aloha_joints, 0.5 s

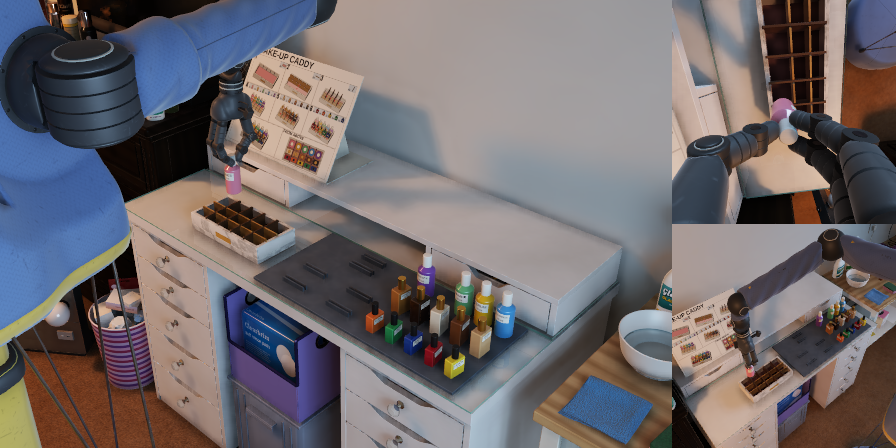R joints 92 1 -113 75 -69 11 3, 800 152 204, -6 2 -100, -95 32 6, 8, tips 0 -16 176, 15 15 178, -15 15 178. Torso joints 833. Base. Camera -639 -1132 1136, 71 48 -51, 55 -83 -1
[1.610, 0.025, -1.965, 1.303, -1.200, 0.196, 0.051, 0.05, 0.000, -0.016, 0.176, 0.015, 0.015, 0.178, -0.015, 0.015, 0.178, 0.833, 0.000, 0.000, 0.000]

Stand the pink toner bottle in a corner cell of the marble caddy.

[1.576, -0.030, -1.971, 1.233, -1.185, 0.187, 0.044, 0.00, 0.000, -0.005, 0.171, 0.015, 0.008, 0.175, -0.015, 0.006, 0.175, 0.832, 0.000, 0.000, 0.000]
